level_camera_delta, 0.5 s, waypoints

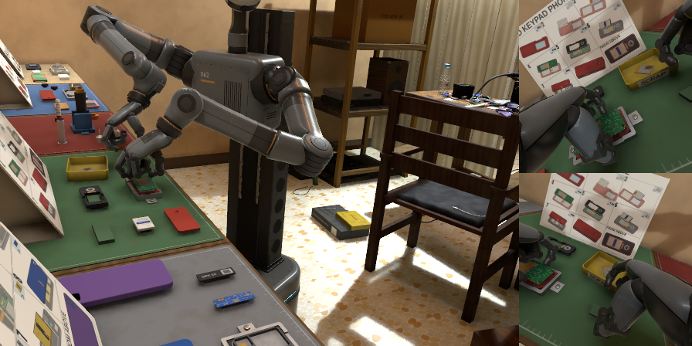R -342 404 1227, 20 94 -28, -89 6 -46, 23, tips 17 20 107, 26 73 109, 6 44 75, -13 40 66. L -268 426 1080, -7 99 10, 86 0 51, 21, tips 17 -20 107, 26 -72 109, 6 -44 66, -13 -42 59. Base. Camera 450, 2 34 94, 100 -6 0

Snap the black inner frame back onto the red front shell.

R500500500500500500501t500499500i500500500m500500500r500500500 L500511500500499500486t501497499i500503499m500500501r500500500 B500500500
